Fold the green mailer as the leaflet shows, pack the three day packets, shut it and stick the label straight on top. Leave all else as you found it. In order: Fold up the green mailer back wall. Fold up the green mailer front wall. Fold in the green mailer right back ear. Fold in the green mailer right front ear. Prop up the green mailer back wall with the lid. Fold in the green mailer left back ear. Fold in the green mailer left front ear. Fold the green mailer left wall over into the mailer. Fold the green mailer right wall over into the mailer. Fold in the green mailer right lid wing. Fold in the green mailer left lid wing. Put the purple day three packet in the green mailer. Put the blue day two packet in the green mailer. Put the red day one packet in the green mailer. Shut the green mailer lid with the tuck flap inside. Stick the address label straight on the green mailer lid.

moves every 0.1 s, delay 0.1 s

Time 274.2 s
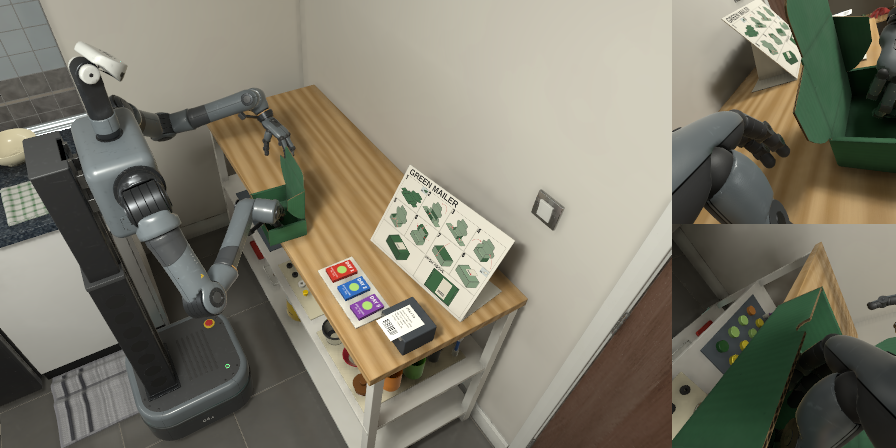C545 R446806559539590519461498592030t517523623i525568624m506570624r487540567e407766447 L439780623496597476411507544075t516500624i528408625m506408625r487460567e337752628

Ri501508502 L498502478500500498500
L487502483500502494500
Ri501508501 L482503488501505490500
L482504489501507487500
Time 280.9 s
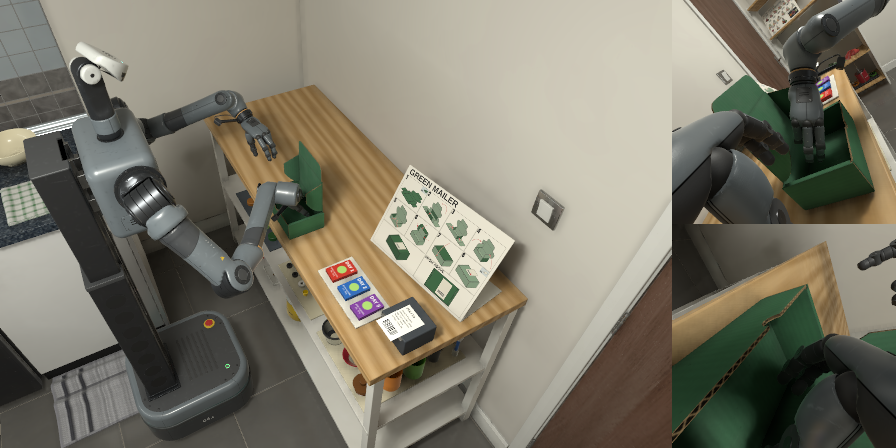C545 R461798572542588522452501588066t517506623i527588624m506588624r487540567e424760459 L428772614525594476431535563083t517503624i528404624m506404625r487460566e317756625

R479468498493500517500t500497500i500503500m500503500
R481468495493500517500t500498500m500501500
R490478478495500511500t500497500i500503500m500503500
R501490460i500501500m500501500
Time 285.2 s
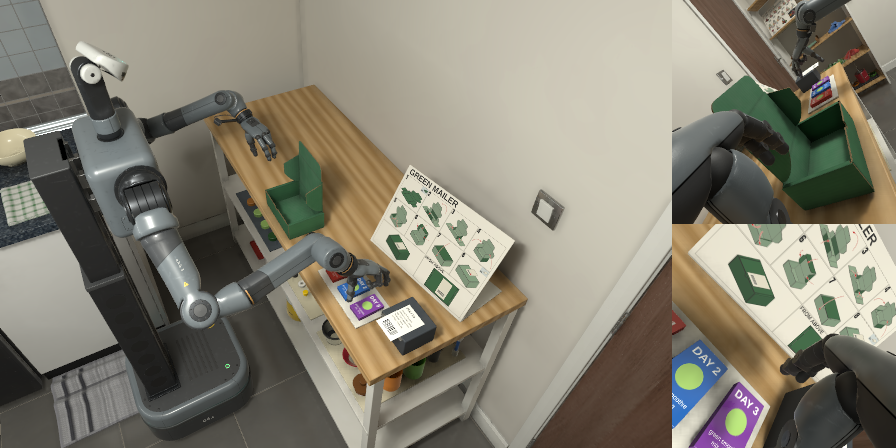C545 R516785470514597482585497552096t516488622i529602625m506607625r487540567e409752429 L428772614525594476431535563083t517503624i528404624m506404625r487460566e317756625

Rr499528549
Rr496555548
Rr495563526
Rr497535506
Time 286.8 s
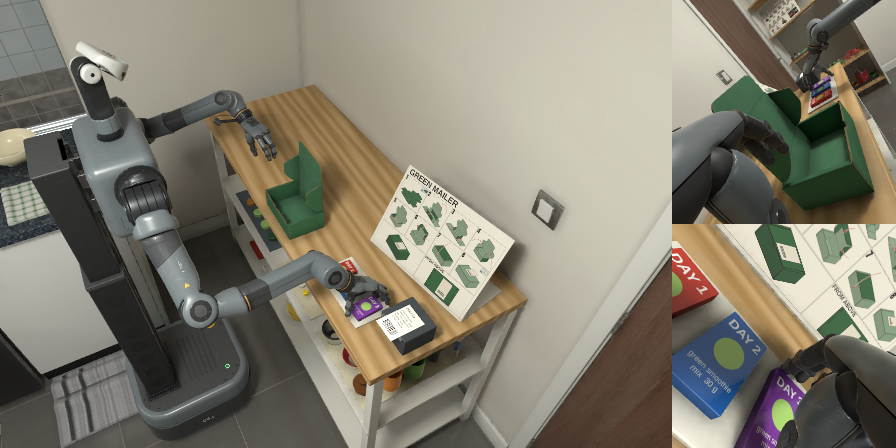C545 R516805471513597482586497550096t516488622i529602625m506607625r482606622e406758433 L428772614525594476431535563083t517503624i528404624m506404625r487460566e317756625

Rt500505502i500497500m500494500r500495500
Rt500510502i499491500m500489500r501489500
Rt500510501i499490499m500488500r501490499
Rt500503501i500498500m500488500r501490499
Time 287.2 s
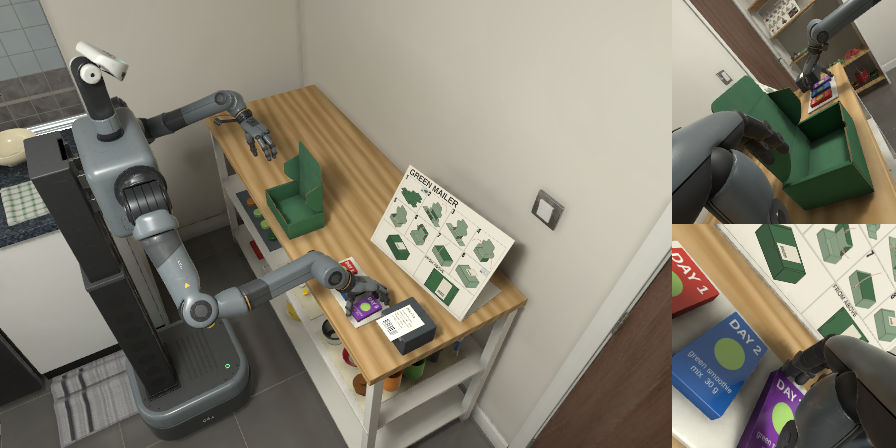C545 R516805471513597482586497550091t516492623i528598626m506601625r483601622e406758433 L428772614525594476431535563083t517503624i528404624m506404625r487460566e317756625

Rt501505501i501504500m500502500r500499500
Rt501511502i500502501
Rm500503500
Ri500496501m500496500r500499500
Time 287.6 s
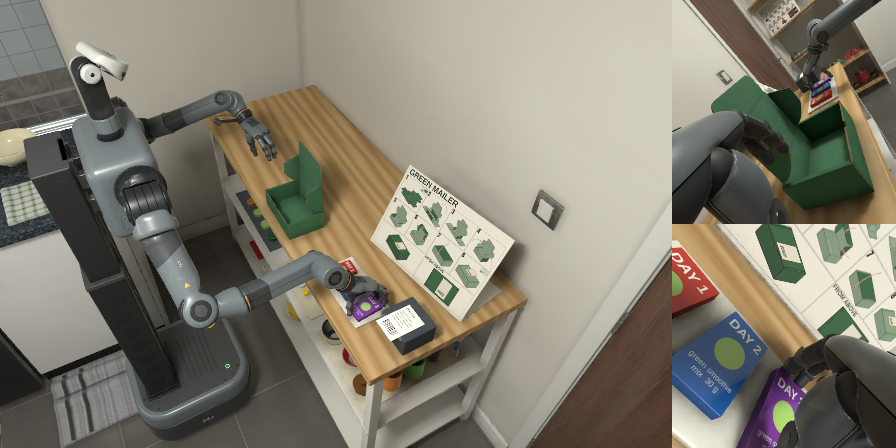C545 R516805471513597482586497550087t517496624i528600625m506600624r483595621e406758433 L428772614525594476431535563083t517503624i528404624m506404625r487460566e317756625

Rt500505501
hold
hold
R500486500t500507501
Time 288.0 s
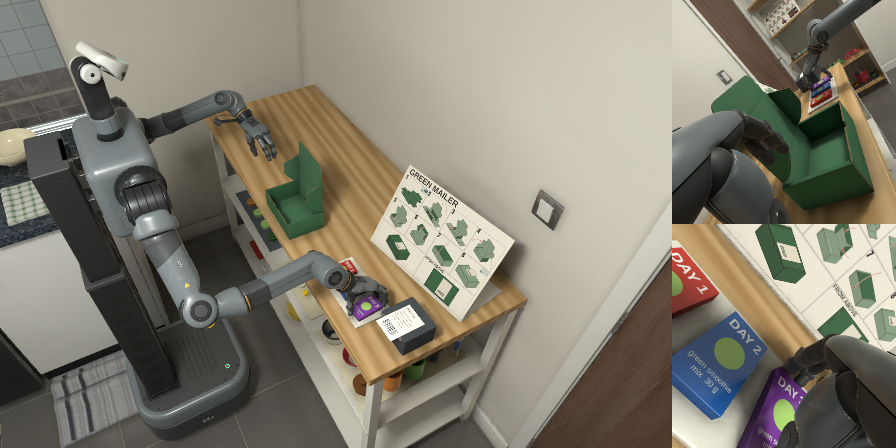C545 R516805471513597482586497550087t517496624i528599625m506599624r483594621e406758433 L428772614525594476431535563083t517503624i528404624m506404625r487460566e317756625

R498473501
R493473507500495500500
R486481514500490500500
R481487521500485500500
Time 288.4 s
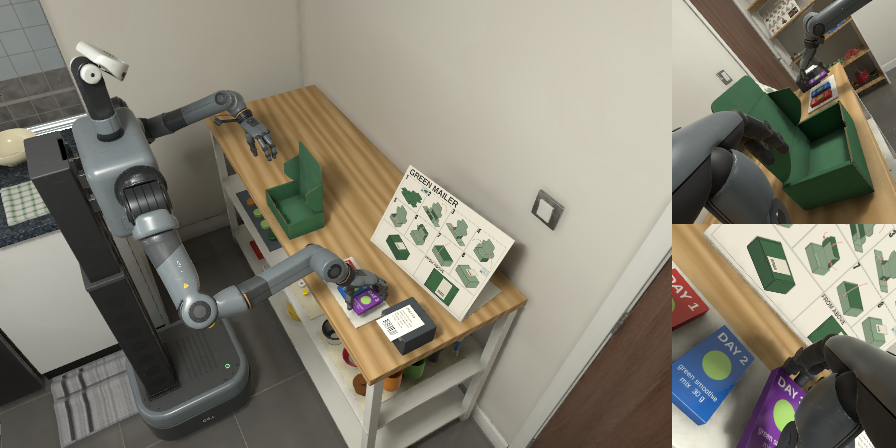C545 R514796473514597483584497555086t517496624i528599625m506599624r483594621e406755430 L428772614525594476431535563083t517503624i528404624m506404625r487460566e317756625

R477492525500482500500
R475494527500481500500
R474495528500481501500
R475495528500481501500
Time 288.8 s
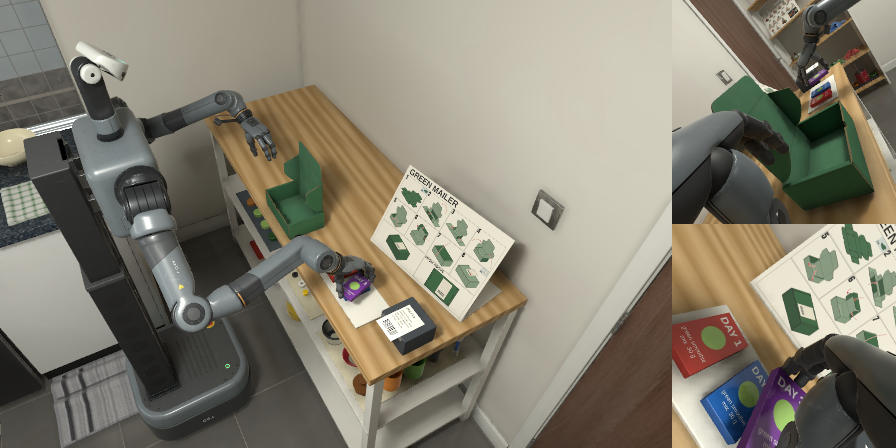C545 R504793484519597487567497574086t517496624i528599625m506599624r483594621e404752425 L428772614525594476431535563083t517503624i528404624m506404625r487460566e317756625

R475495527500481501500
R475494526501481501500
R475494527501481500500
R475494527500481500500
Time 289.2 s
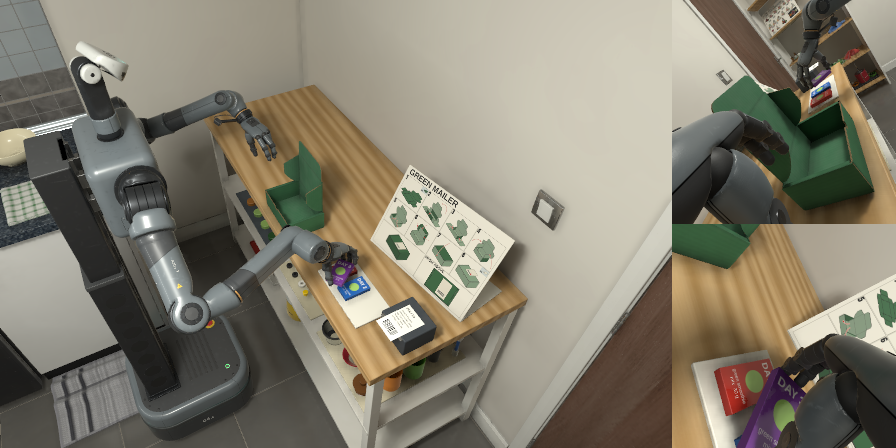C545 R493790496522597492543497590086t517496624i528599625m506599624r483594621e404749423 L428772614525594476431535563083t517503624i528404624m506404625r487460566e317756625

R475495527500481501500
R476495527501481501500
R476494527501481501500
R475494527500480500500
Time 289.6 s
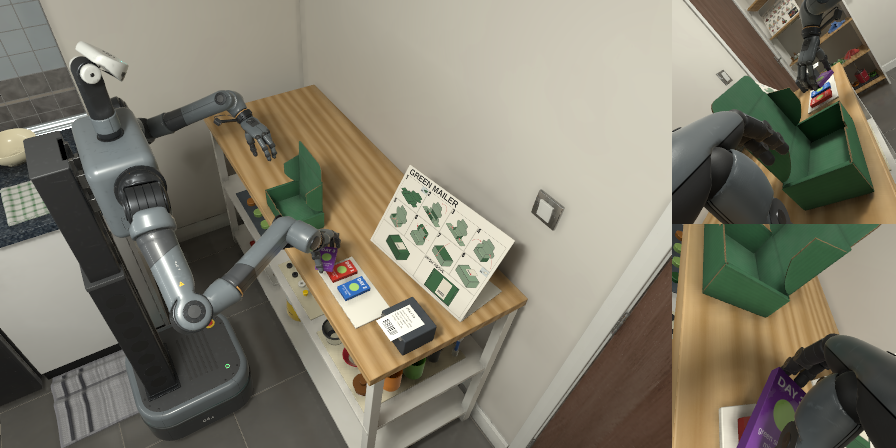C545 R483788508523597499515497599086t517496624i528599625m506599624r483594621e407747423 L428772614525594476431535563083t517503624i528404624m506404625r487460566e317756625

R476494526500481500500
R476494527500481501500
R476494527500481501500
R476495530501481501500
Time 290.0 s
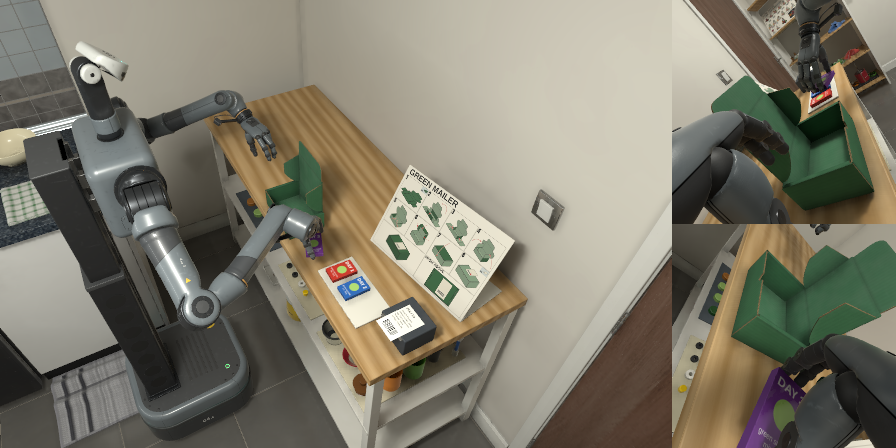C545 R472785520522597505486498599086t517496624i528599625m506599624r483594621e413746426 L428772614525594476431535563083t517503624i528404624m506404625r487460566e317756625

R475496533501482501500
R475498538500485500500e516510523
R475499542500488500500t499506501
R476499546500490500500
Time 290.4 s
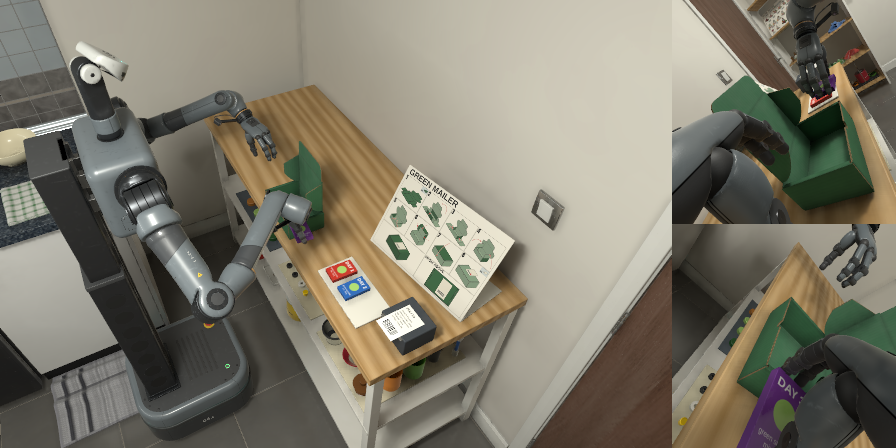C545 R463784533520597510464498593086t517496624i528599625m506599624r483594621e418748432 L428772614525594477431535563083t517503624i528404624m506404625r487460566e317756625

R479499548500491500500
R484500548501494500500
R488500548
R491499548
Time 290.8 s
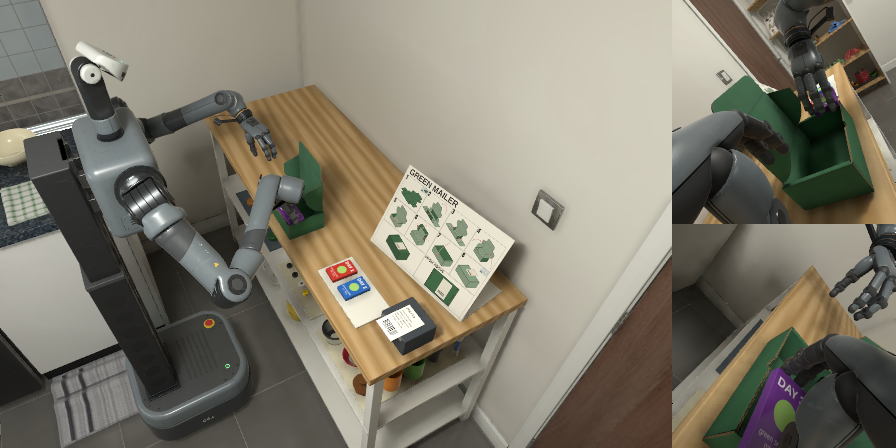C545 R453784556519597513452498588086t516496624i528599625m506599624r483594621e428753451 L428772614525594477431535563083t517503624i528404624m506404625r487460566e317756625

R492499545
R495499528
R498500510
hold
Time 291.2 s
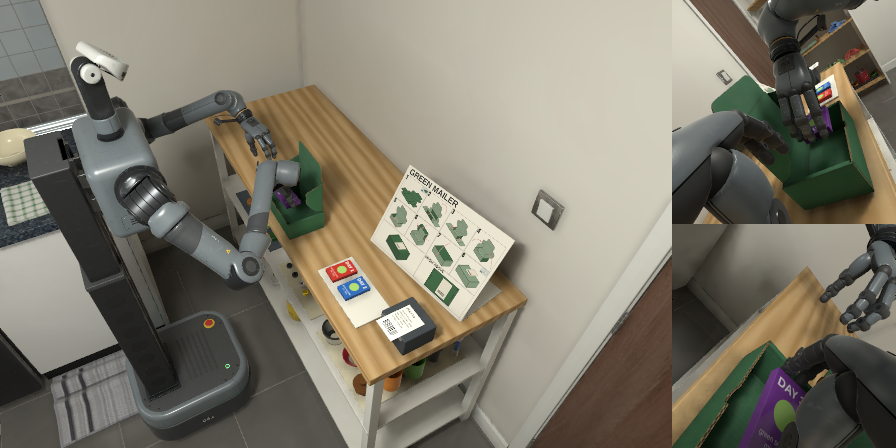C545 R451784572519597513452498588086t516496624i528599625m506599624r483594621e431754462 L428773615525594476431535563083t517503624i528404624m506404625r487460566e317756625

Rt502506501
hold
hold
R502513504
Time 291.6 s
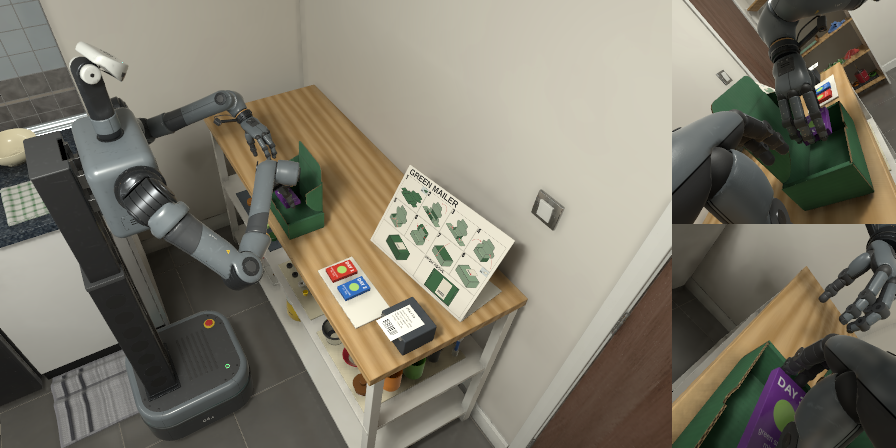C545 R451784572519597513452497588086t517496624i528599625m506599624r483594621e430755462 L428772614525594476431535563083t517503624i528404624m506404625r487460566e317756625

R503527507
R503534508500501500500
R503533508
R502529506
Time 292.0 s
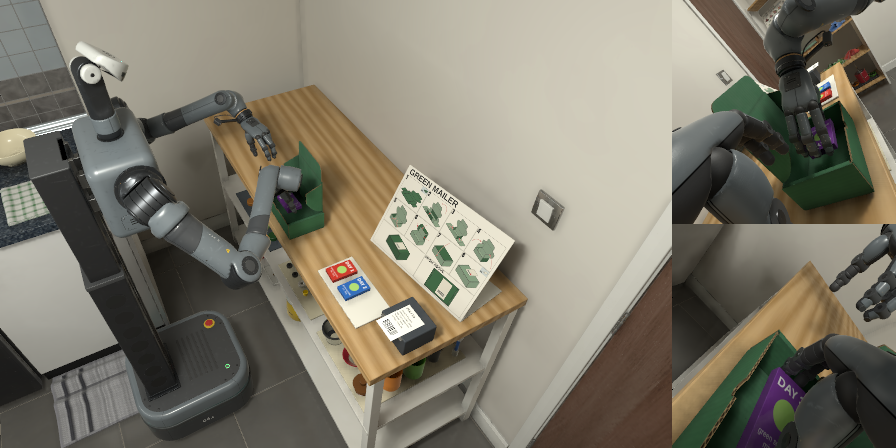C545 R452795575518597513453497588086t517496624i528599625m506599624r483594621e428758465 L428772614525594476431535563083t517503624i528404624m506404625r487460566e317756625

R502524504t499506501
R501520501
R500517500500500500500t499505501m500498501
R500510500t500502500i500499500m500499500
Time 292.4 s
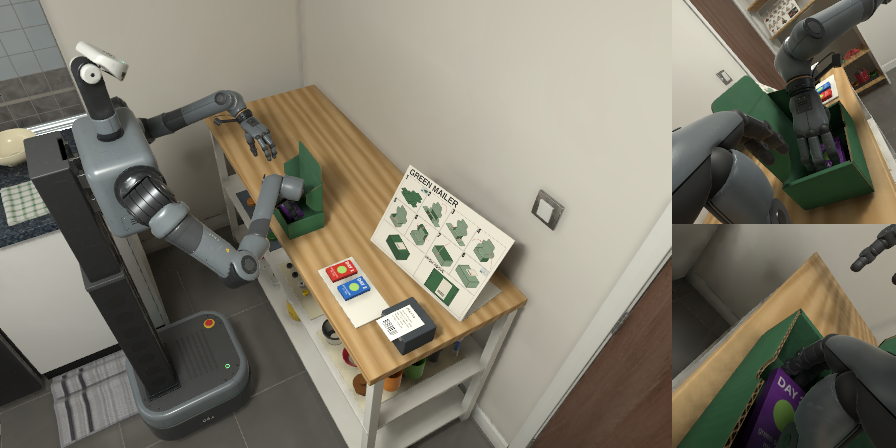C545 R453805576519597513453497588086t516496624i528599625m506599624r483594621e427759467 L428772614525594476431535563083t517503624i528404624m506404625r487460566e317756625

Rt501500500i500501500m500501500r500501500
Rt501499500i500502500r500502500
Rt501498501i500502500m500502500r500503500
Rt501498500i500502500m500503500r500503500
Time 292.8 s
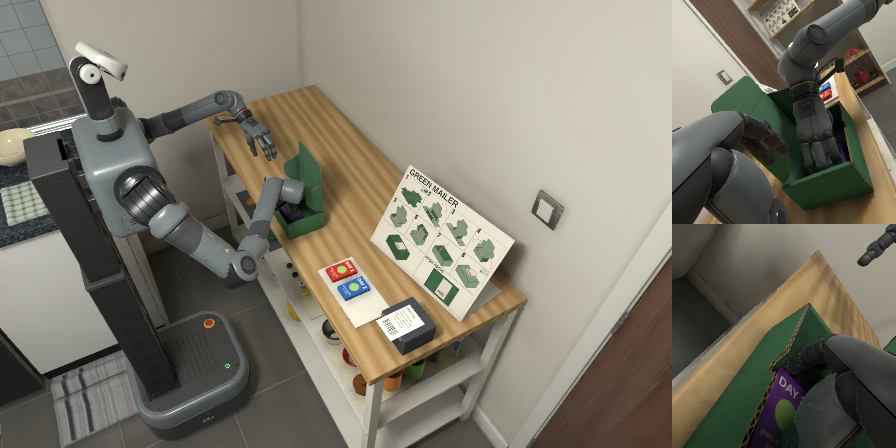C545 R453807576519597513453497588090t516493623i529601625m506600625r483595621e427759467 L428772614525594476431535563083t517503624i528404624m506404625r487460566e317756625

Rt501497500i500503499m500504500r500504500
hold
Ri500503499
Ri500503499
Ri500503499
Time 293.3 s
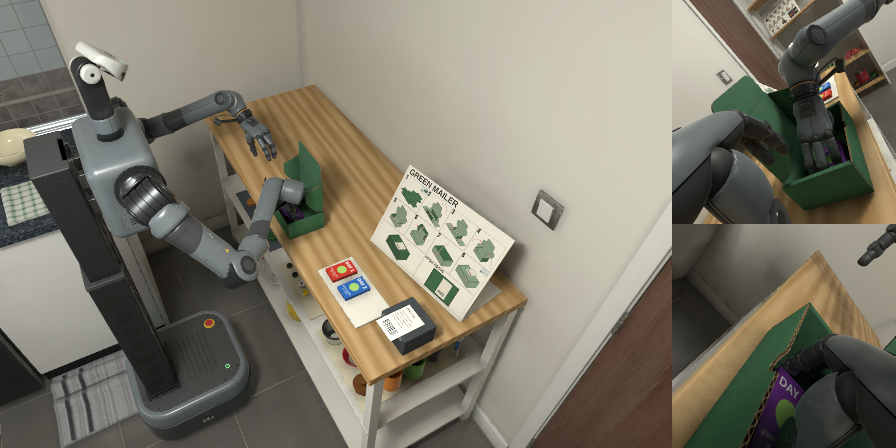C545 R453807576518597513453497588096t517490623i529602625m506604625r483599621e426759467 L428772614525594476431535563083t517503624i528404624m506404625r487460566e317756625

Ri500503499
hold
hold
R499485499
R497470497t500499500m500502500r500502500
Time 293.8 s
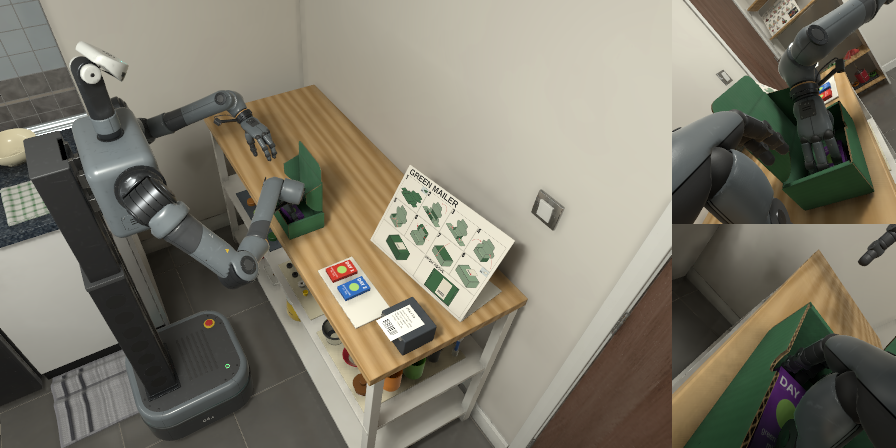C545 R453807576519597513453497588096t517490623i529605624m506604625r483600621e427759467 L428772614525594476431535563083t517503624i528404624m506404625r487460566e317756625

R496460494t500498499r499506500
R495458490e505494491
R496463484t500498500m500502500r500505500
R499471475
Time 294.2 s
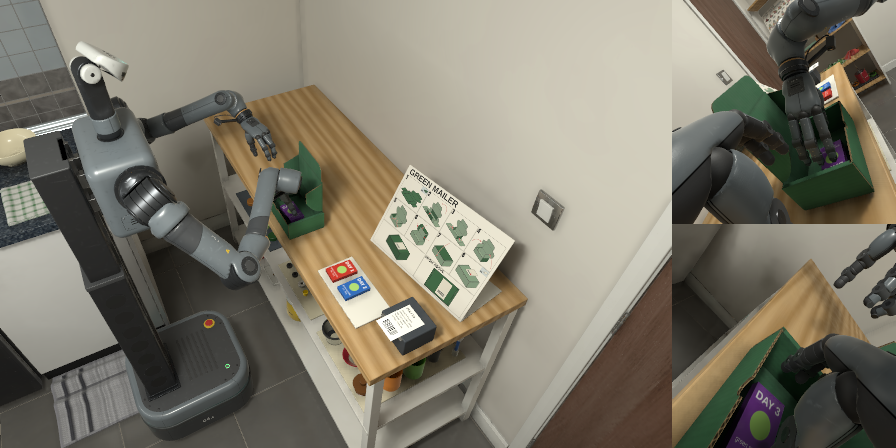C545 R451790573519597513453497588096t517488622i529605624m506606625r482605621e429756462 L428772614525594476431535563083t517503624i528404624m506404625r487460566e317756625

R504483462i500501500
R508494451
R512500446500502501500
R515500447500504501500
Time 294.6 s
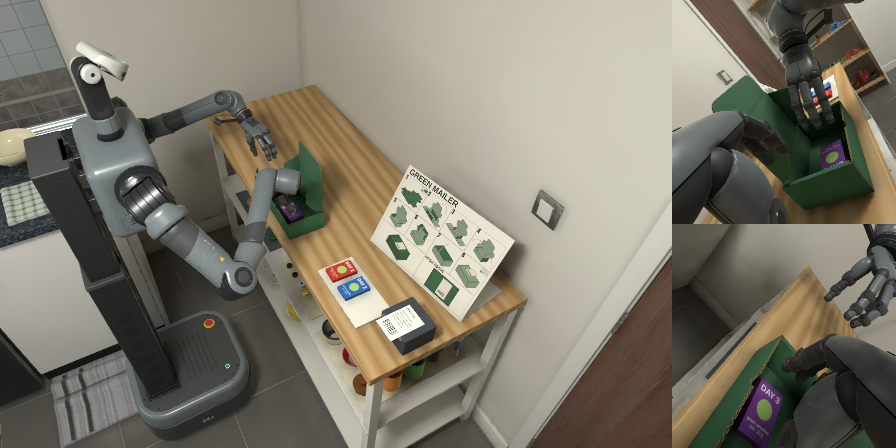C545 R453784555519597513453497588096t517487622i529605624m506607625r482607621e425752445 L428772614525594476431535563083t517503624i528404624m506404625r487460566e317756625

R520501449499508500500e481489462
R523501452499511500500e480490467
R524500459499513500500
R524500464499515500500
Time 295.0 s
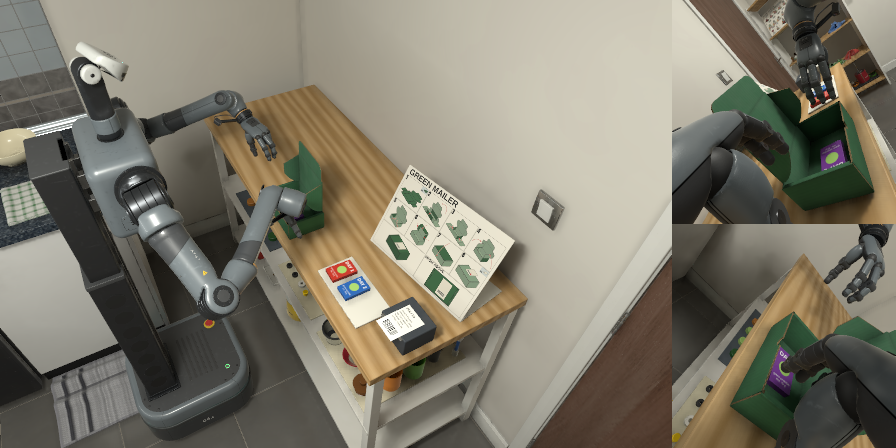C545 R462784533520597511466497594096t517487622i529605624m506607625r482607621e417747430 L428772614525594476431535563083t517503624i528404624m506404625r487460566e317756625

R523501471500517500500
R521501477500519500500
R521501481499520499500
R521500482499519499500
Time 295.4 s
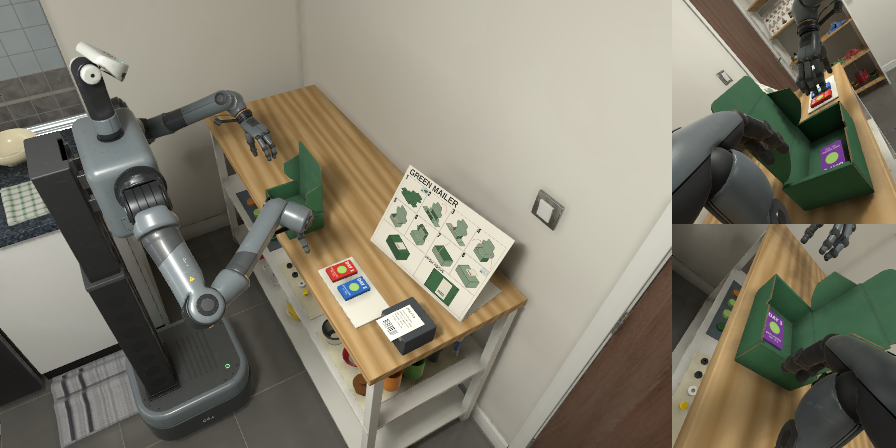C545 R471784521522597505491497600096t517487622i529605624m506607625r482607621e411746425 L428772614525594476431535563083t517503624i528404624m506404625r487460566e317756625

R520500482500519500500
R520501481500520500500
R521501481500519499500
R521500481500519499500
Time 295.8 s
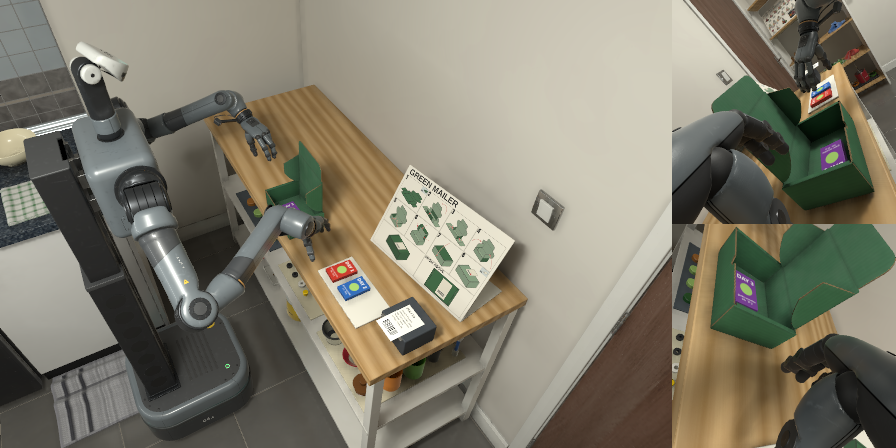C545 R479784514522598499517497599096t517487622i529605624m506607625r482607621e409747424 L428772614525594476431535563083t517503624i528404624m506404625r487460566e317756625

R521501482499519500500
R520501482499519500500e495510506
R521500482500520499500
R521501481500520499500
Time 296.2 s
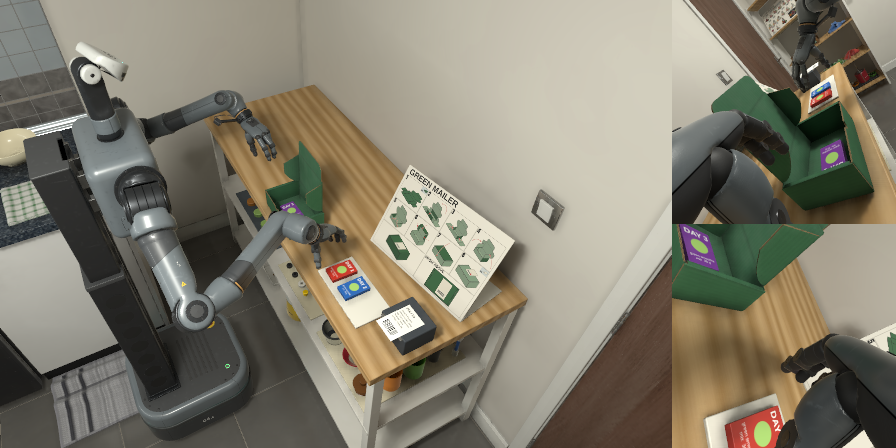C545 R489785504521598492547497588096t517487622i529605624m506607625r482607621e406751426 L428772614525594476431535563083t517503624i528404624m506404625r487460566e317756625

R521501481499519499500 L500500500
R521500481499519500500
R521500481500519500500
R521500481500519499500
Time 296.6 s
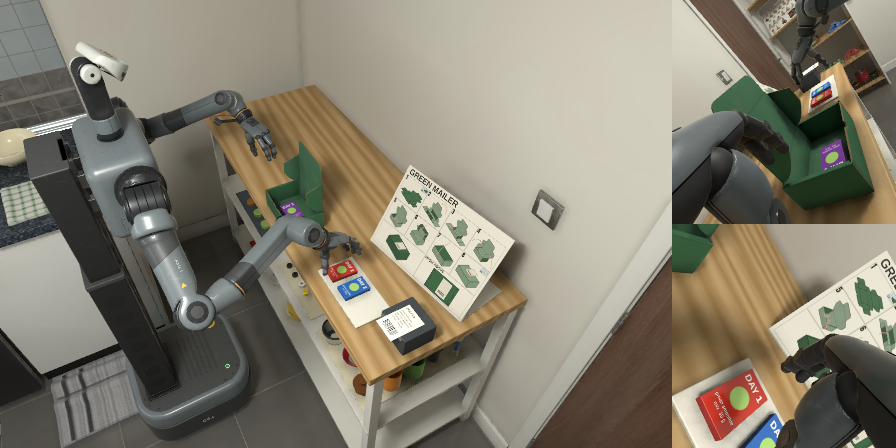C545 R498785496517598486571498571096t517487622i529605624m506607625r482607621e406754429 L428772614525594476431535563083t517503624i528404624m506404625r487460566e317756625

R521500481499519499500
R520500483499518499500
R512500489500511499500
R504500496500504500500
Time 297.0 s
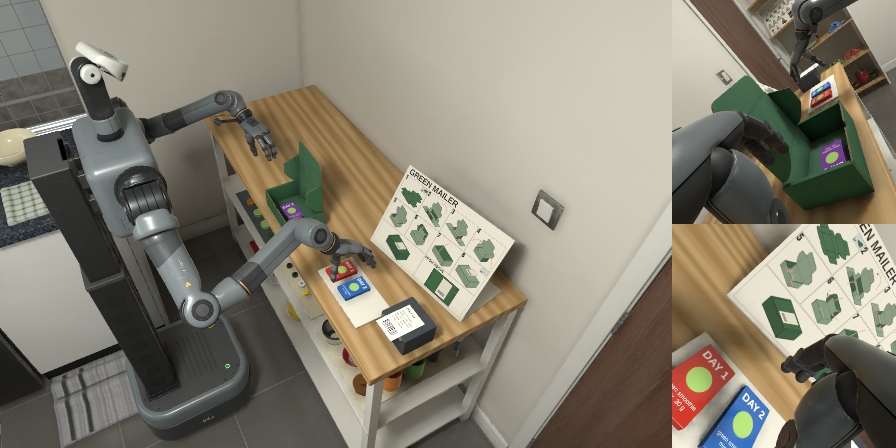C545 R507785488513597482587497549096t517487622i529605624m506607625r482607621e408756432 L428772614525594476431535563083t517503624i528404624m506404625r487460566e317756625

hold
hold
R499517501
R499533502
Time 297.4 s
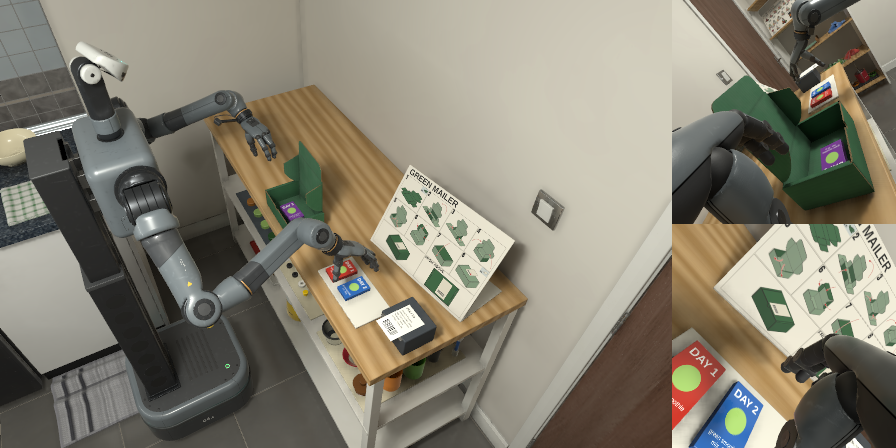C545 R507785488513597482588497548096t517487622i529605624m506607625r482607621e408757433 L428772614525594476431535563083t517503624i528404624m506404625r487460566e317756625

R499538502
R499532502
R499527501
R499522500
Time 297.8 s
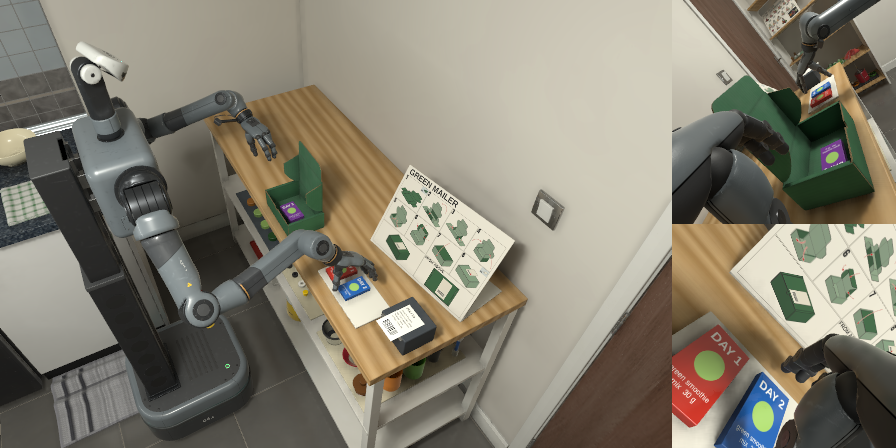C545 R507799488513597481588498548096t517487622i529605624m506607625r482607621e406759435 L428772614525594476431535563083t517503624i528404624m506404625r487460566e317756625

R500513500
R500505500500501500500
hold
Rt500503501i500497501m500497500r500497500
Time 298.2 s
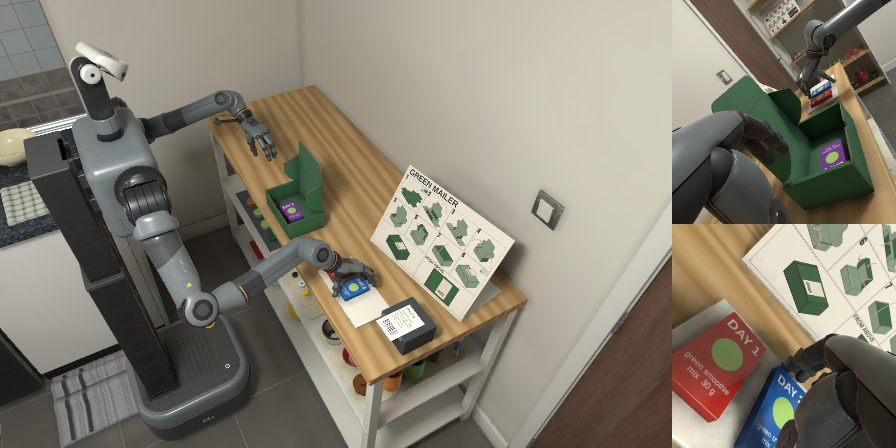C545 R507805488513597481588498547096t517487622i529605624m506607625r482607621e405761436 L428772614525594476431535563083t517503624i528404624m506404625r487460566e317756625

Rt500508502i499492501m500491500r501492500
Rt500511502i499489501m500488500r501489500
Rt500511501i499490500m500488500r501489500
Rt500502501i500504499m500501500r500496500
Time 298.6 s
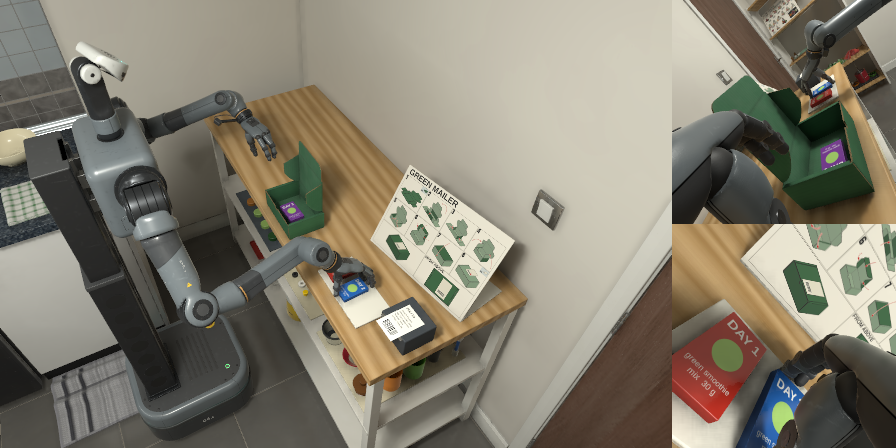C545 R507805488513597481588497547087t517493623i528596626m506597625r483597621e404761436 L428772614525594476431535563083t517503624i528404624m506404625r487460566e317756625

Rt500506502i501504500m500502500
Rt500510502i500501501m500501500
Rt500508501m500498500
Ri500496501m500496500
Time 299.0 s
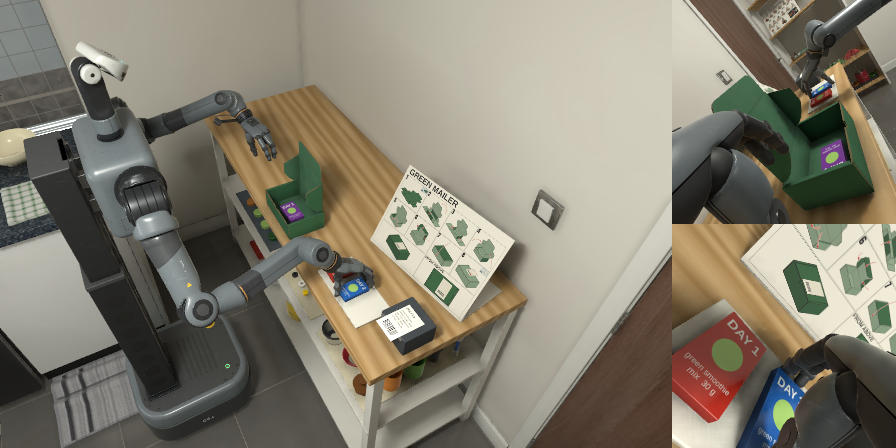C545 R507805488513597481588498547088t517496624i529601625m506600624r483595621e404761436 L428772614525594476431535563083t517503624i528404624m506404625r487460566e317756625

hold
hold
R499486500
R498474501500499500500
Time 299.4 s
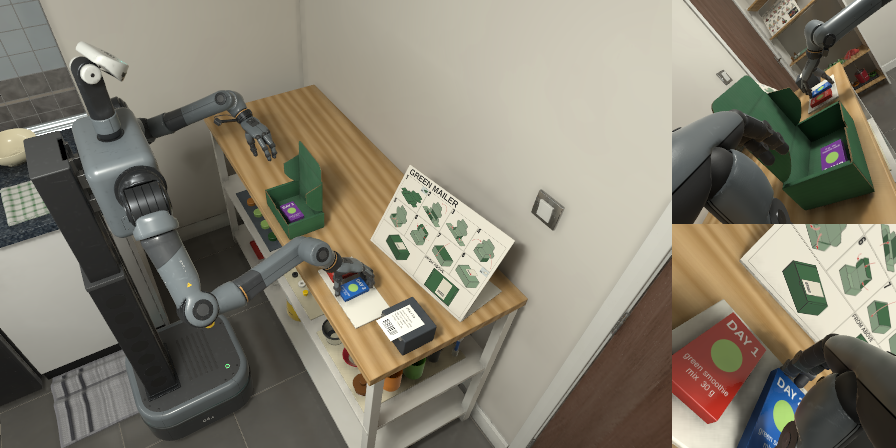C545 R506805489513597481588497547087t517495624i528599626m506598624r483595621e405761436 L428772614525594476431535563083t517503624i528404624m506404625r487460566e317756625

R494473505500494500500t501507501i500498500r500499500
R489480509500489500500t500505500
R484487514500485500500i500501499
R481492517500482500500t500498499i501505498m500495500r500497500
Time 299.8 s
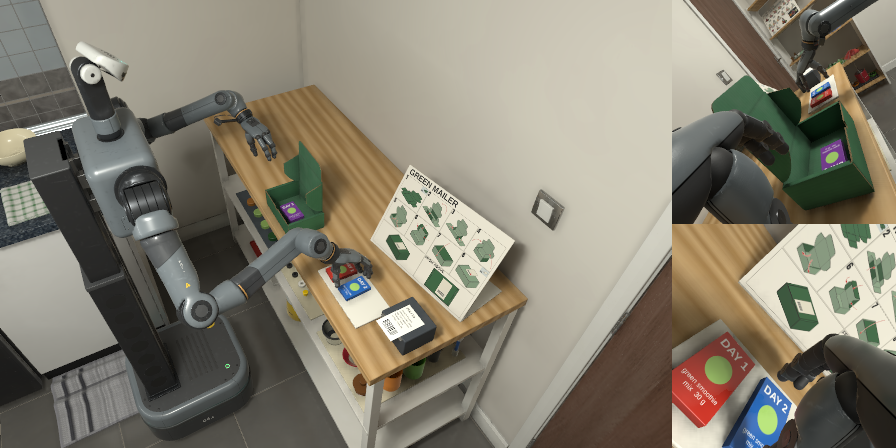C545 R503794491515597483582497557074t517504625i528592627m506596624r483594621e405757432 L428772614525594476431535563083t517503624i528404624m506404625r487460566e317756625

R479495519500481501500t500499499i500500497r500496500
R479495519500481501500t500500499i500499497m500495500r500496500
R484496514500485500500m500497500r500497500
Rt500501500i501506499
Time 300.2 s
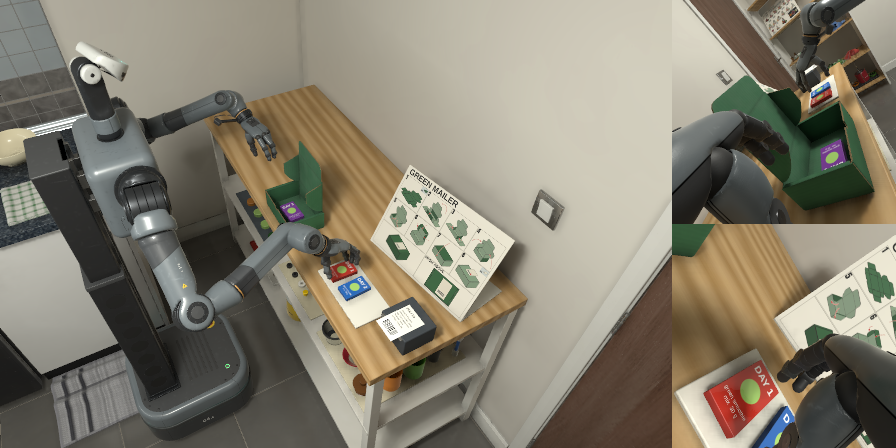C545 R495792500520597487564497577070t517504624i528590625m506591624r484590621e404754427 L428772614525594476431535563083t517503624i528404624m506404625r487460566e317756625

R498500501t500507500i500502500m500497500
Rt500501500i500497500m500499500
Rt500503500i499493500
R503501497500503500500t499500500i500496500m500501500
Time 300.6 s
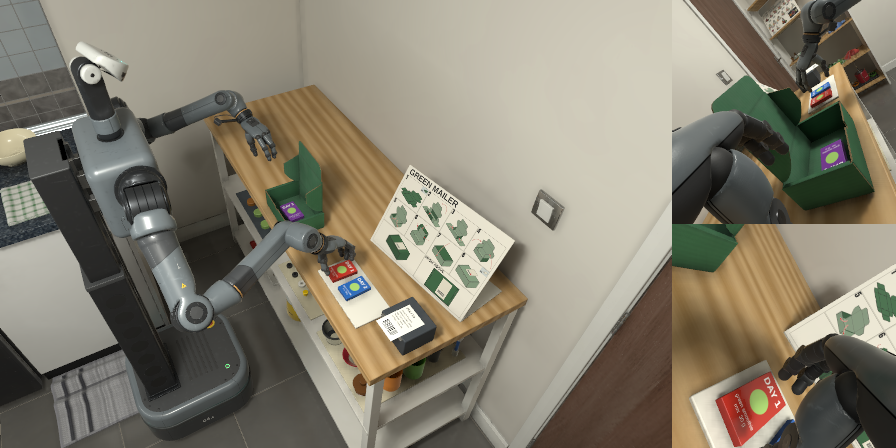C545 R494792500520597488561497579066t517507624i528591625m506588624r484589621e404753427 L428772614525594476431535563083t517503624i528404624m506404625r487460566e317756625

R507503494500506500500t500499500i500499500
R509504493500508500500t500492500i501506500m500506500r500505500
R510504493500508500500t500497500i500501500m500501500r500501500
R510505493500508500500t500493500i500505500m500505500r500505500
